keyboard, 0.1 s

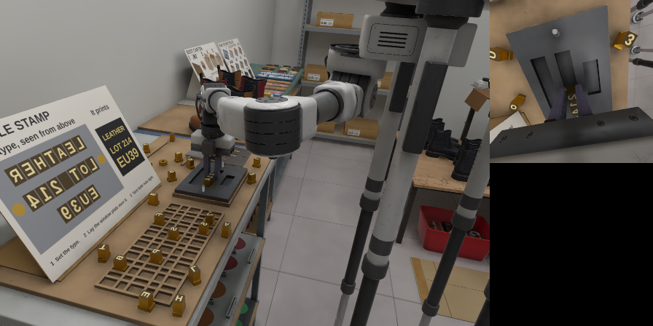R -65 451 896, 0 100 0, 97 0 -26, 17. Base. Camera 502, 3 42 91, 100 -6 0

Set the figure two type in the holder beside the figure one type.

> s1 z15
